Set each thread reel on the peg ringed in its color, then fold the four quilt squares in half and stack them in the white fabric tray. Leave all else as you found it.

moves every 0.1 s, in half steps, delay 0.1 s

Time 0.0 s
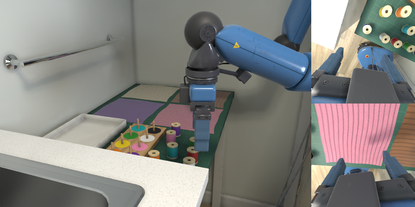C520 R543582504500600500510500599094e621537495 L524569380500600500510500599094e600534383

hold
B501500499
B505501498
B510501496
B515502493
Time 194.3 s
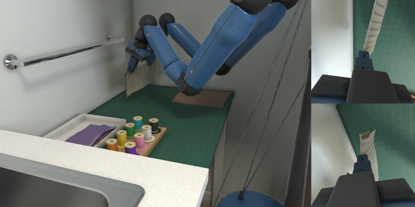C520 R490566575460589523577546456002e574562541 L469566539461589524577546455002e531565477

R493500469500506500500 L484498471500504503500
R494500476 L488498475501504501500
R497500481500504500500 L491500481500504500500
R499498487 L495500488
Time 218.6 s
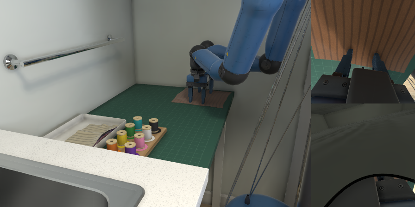C520 R564607580500600500592500461046e623558527 L548607542500600500592500461046e566551465

R500504500500500500497 L501508499500500500497
hold
hold
R500504500500500500497 L499506499500500500497
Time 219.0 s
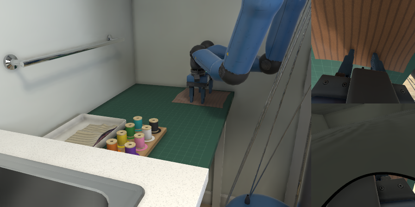C520 R564607580500600500592500461043e623558527 L548607542500600500592500461043e566551465

hold
R499506501
L499508499
R499504501500500500494 L499508499500500500494
hold
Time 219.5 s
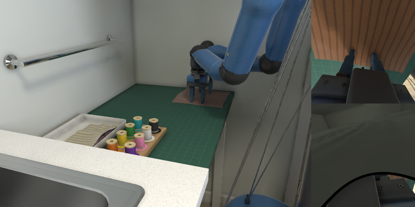C520 R564607580500600500592500461035e623558527 L548607542500600500592500461035e566551464

hold
hold
R500504500500500500495 L499506499500500500495
hold
L499506499499500501497
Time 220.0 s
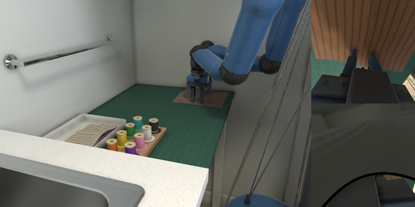C520 R564607580500600500592500461030e623558527 L548607542500600500592500461031e566551464

R499506501 L499508499
R499506501500500500495 L499508499500500500497
R500504500
R500504500500500500497 L497506500500500500497
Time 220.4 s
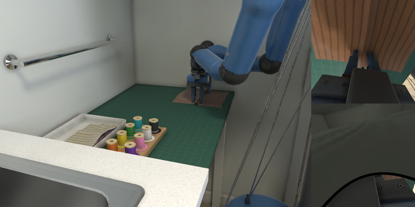C520 R564607580500600500592500461025e623558527 L548607542500600500592500461026e566551464

R499504501500500500490
R499506501500500500497 L497508500500500500497
hold
R499504501 L499506499500500500497
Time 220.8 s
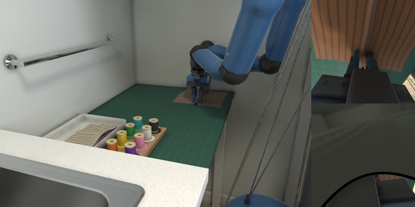C520 R564607580500600500592500461017e623558527 L548607542500600500592500461021e566551465

hold
R500504500500500500495 L499508499500500500496
hold
hold
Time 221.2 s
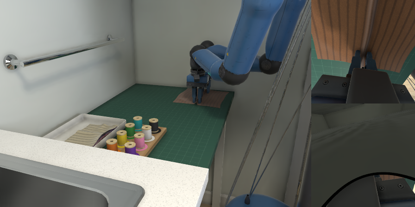C520 R564607580500600500592500461020e623558527 L548607542500600501592500461015e566551464

R500506500
hold
hold
R499504501500500500492 L499506499499500501492
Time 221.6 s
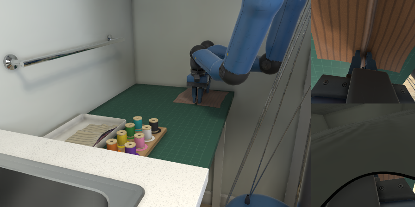C520 R564607580500600500592500461016e623558527 L548607542500600501592500461015e566551464

R499506501499500499492 L499508499499500501492
R499506501500500500495 L500508500499500499492
R499504501
L499508499500500500493
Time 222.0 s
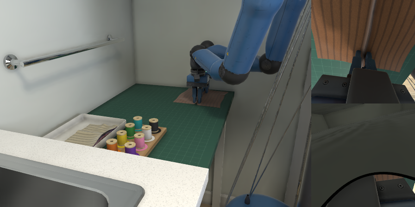C520 R564607580500600500592500461005e623558527 L548607542500600500592500461005e566550465

hold
R499506501 L500506497500500500495
L500508497
R499504501
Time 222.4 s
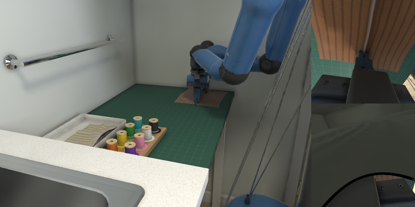C520 R564607580500600500592500461002e623558527 L548607542500600501592501461002e566551464

hold
hold
R500506500
hold
R500504500
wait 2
R500498500 L500502497
R500492500 L500496497
R497480500500500503500 L500484497500500503500
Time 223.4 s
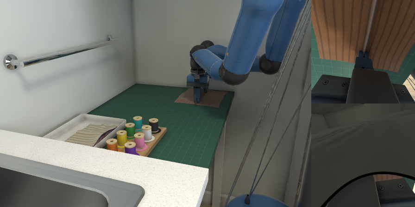C520 R564606580500600500592500461002e623558527 L548607542500600500592500461002e566551464

R497470500501500504500 L499470496501500504500
R500464497501500504500 L499464496501500504500
R500462497503500506500 L499462496503500506500
R497464500505500509500 L499464496504500510500
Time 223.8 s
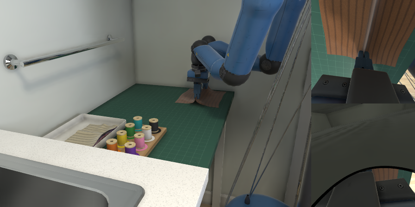C520 R564599580496600501592505461002e623558526 L548599542496600502592504461002e567551463

R496466498506500513500 L496466496505500514500
R497464497506500516500 L496464496505500517500
R497460497506500516500 L496460496505500517500
R493458495506500516500 L492458494506500516500
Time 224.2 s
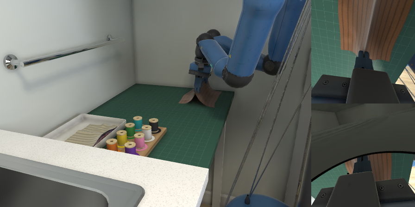C520 R563590579485599506591516462002e626559524 L547591541484599506591517462002e569552461

R487458495506500516500 L488458492506500516500
R483458496508502515500 L483460494505500514500
R480460496506502513500 L479460495505500514500
R478464496505500512500 L476462495505500512500
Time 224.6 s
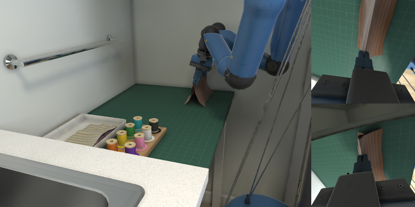C520 R559581578474596511588528462002e628559522 L543582540474596511588528463002e570553459

R475464496505500512500 L473464494504500510500
R473464494505502512500 L472466493502500511500
R471466494505502512500 L472466493504502513500
R469468496504500510500 L469468493505502512500
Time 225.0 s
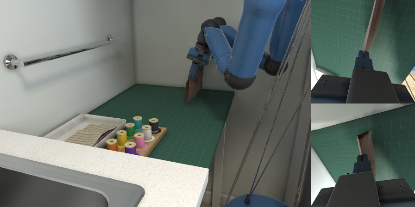C520 R554573576466593514585537463002e626559523 L537574538466593514585537463002e569553459

R468470494505500509500 L466470493504500510500
R465474491505502509500 L464476493502500509500
R464480493504502507500 L461480492503502506500
R464486493501504504500 L459488491
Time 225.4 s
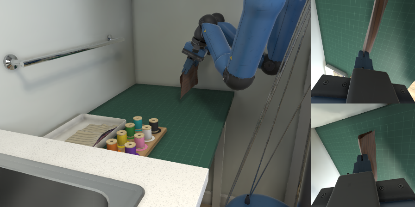C520 R546568575461590517583543464002e623558525 L530568537461590517583543463002e568553458

R462492491 L458492492500504503500
R462496491501504501500 L458496492500504503500
R462498491501504501500 L458498492501502501500
R462498491501504501500 L458498492501502501500
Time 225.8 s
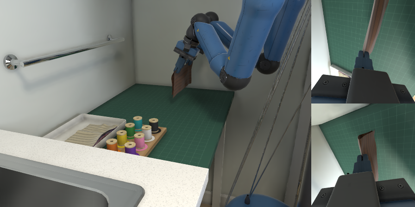C520 R538567572460590519581544461002e618558526 L520567535460590519581544461002e565553458

R462498491500504500500 L458498492501504501500
R462498491500504500500 L458498492
R462498491501504501500 L458498492499504501500
R462498491501504501500 L458496492
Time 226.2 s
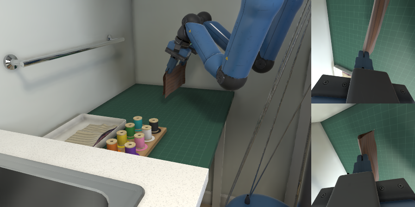C520 R530566570460590520580544459002e613556528 L511567534461590520580544459002e561553457

R462498491 L458496492501504501500
R462500491500504500500 L458498492501504501500
R462498491 L459500491
R462496491501504501500 L458498492501502501500
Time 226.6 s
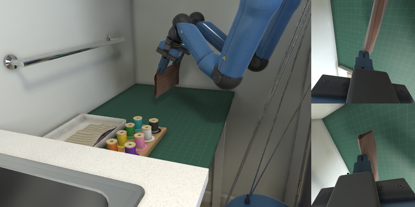C520 R521566568461590521579545457002e607555529 L502566532461589521579545458002e558552458

R462496491501504501500 L458496492501504501500
R464498490 L458496492499504501500
R464498490501504501500 L458498492499504501500
R462498491 L458498492501504501500
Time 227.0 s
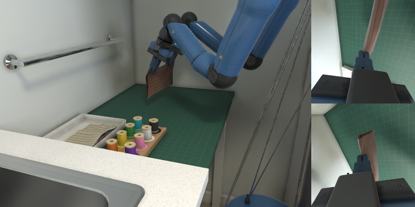C520 R513566566461589523577546455002e601553529 L492566530461589523577545455002e554551458

R462498491500504500500 L458498492
R464498490 L458498492501502501500
R465498491501504501500 L459496491500504503500
R466496493 L464498493
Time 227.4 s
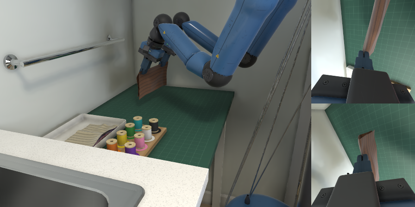C520 R504565564461589524576546453002e595550529 L483566529461589524575546453002e550550458

R472498493500502503500 L471498494500502500500
R482498495 L478498496500502500500
R489498497500502500500 L485498498
hold
